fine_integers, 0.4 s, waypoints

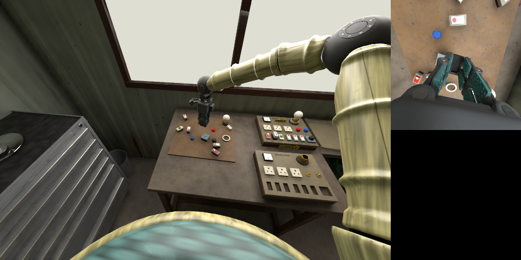R 775 75 122, 1 1 -100, 96 -29 1, 23. Base. Camera 130 15 690, 70 12 -71, 17 -99 0
77471,7517,12197,25181,18746,248,2336,0,0,0

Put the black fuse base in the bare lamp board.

68534,-3784,12867,28138,14037,163,1110,3,0,0
